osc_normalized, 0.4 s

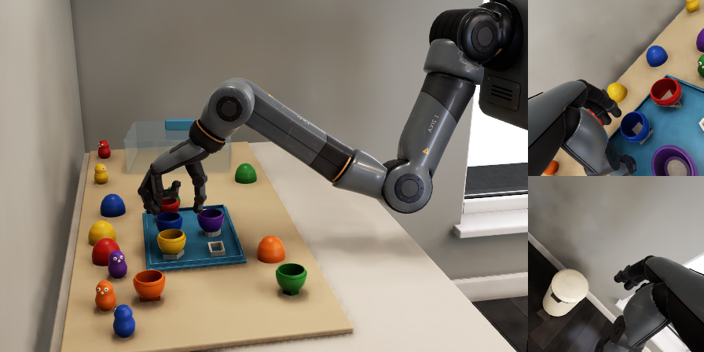R 429 -183 990, 0 0 -100, 100 0 0, 96, tips 17 -13 122, 29 106 123, 6 107 125, -18 107 121. L 163 746 911, 0 1 -100, -42 -91 -1, 58, tips 17 -9 124, 27 -84 125, 6 -83 125, -13 -40 66. Base. Camera -968 1015 1386, 88 -34 -34, -36 -93 -1

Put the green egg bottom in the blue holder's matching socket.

[0.000, 0.000, 0.000, 0.000, 0.000, 0.000, -1.00, 0.000, 0.000, 0.000, 0.000, 0.000, 0.000, 0.000, 0.000, 0.000, 0.000, 0.000, 0.000, -0.516, -0.223, 0.136, -0.010, 0.004, 0.284, -0.18, -0.001, -0.006, 0.000, 0.000, 0.000, 0.000, 0.000, 0.000, 0.000, 0.000, 0.000, 0.000, 0.000, 0.000, 0.000]
